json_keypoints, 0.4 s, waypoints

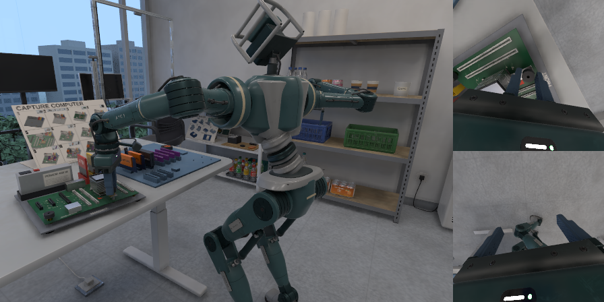R 140 -498 167, 1 1 -100, -91 -42 -1, 110. L 152 593 61, 0 0 -100, -83 55 0, 28. Base. Camera -645 826 413, 72 -64 -28, -66 -75 3
{"right": {"points": [138.9, -498.9, 287.4, 199.4, -470.7, 168.3, 81.5, -525.3, 166.4]}, "left": {"points": [151.7, 593.3, 180.6, 131.9, 606.4, 60.5, 172.1, 579.7, 60.6]}, "base": [0.0, 0.0, 0.000]}

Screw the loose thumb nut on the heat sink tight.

{"right": {"points": [138.9, -498.9, 287.3, 199.4, -470.7, 168.3, 81.5, -525.3, 166.4]}, "left": {"points": [151.3, 592.9, 180.5, 128.8, 585.5, 60.4, 174.6, 600.6, 60.6]}}
